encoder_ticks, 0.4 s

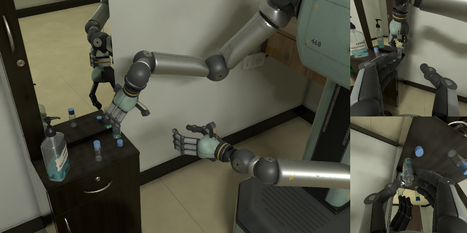R joints 29 19 8 78 -64 -96 21, 622 -447 98, 20 -37 -91, 88 47 0, 35, tips 0 -27 145, 23 25 146, 0 25 146, -23 25 146. L joints 19 11 -48 85 -29 6 108, 494 -212 135, 27 -96 -8, -96 -27 0, 50, tips 0 35 145, 23 -33 147, 0 -33 147, -23 -33 147. Torso joints 550. Camera 1048 550 896, -45 -67 -59, -84 54 3
2378,2265,2143,2935,1315,952,2283,35,0,-27,145,23,25,146,0,25,146,-23,25,146,2259,2170,1502,3013,1722,2112,3274,50,0,35,145,23,-33,147,0,-33,147,-23,-33,147,550

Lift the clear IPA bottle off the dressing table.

2386,2303,2103,2902,1335,1005,2292,35,0,-27,144,23,26,146,0,26,146,-23,26,146,2259,2170,1502,3013,1722,2113,3274,50,0,35,145,23,-33,147,0,-33,147,-23,-33,147,550
